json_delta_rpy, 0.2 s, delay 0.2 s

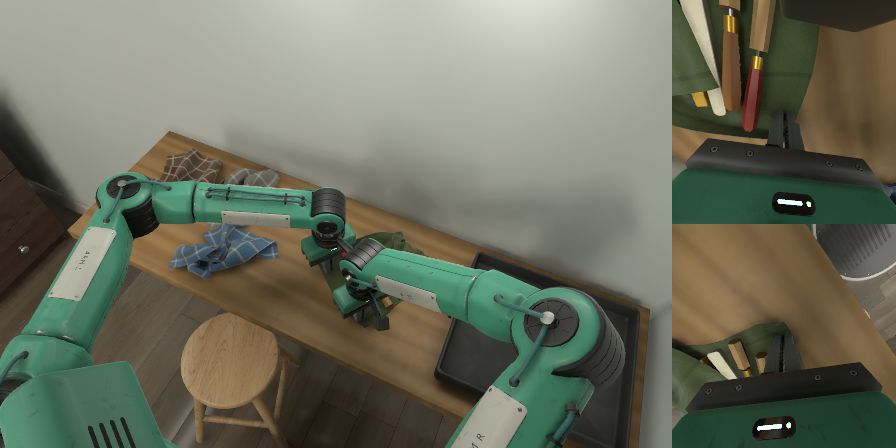R 548 -46 14, 1 0 -100, -83 56 0, 4. L 624 67 14, 0 -1 -100, -82 58 -1, 4. Base. Camera 133 -191 927, 53 26 -80, 44 -90 0

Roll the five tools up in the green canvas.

{"right": {"position": {"x": -4.5, "y": -9.3, "z": 0.0}, "rotation": {"roll": 0.2, "pitch": -0.1, "yaw": 3.5}, "grip": 0.06}, "left": {"position": {"x": -11.9, "y": -5.7, "z": 0.0}, "rotation": {"roll": -0.2, "pitch": 0.0, "yaw": 3.5}, "grip": 0.06}}
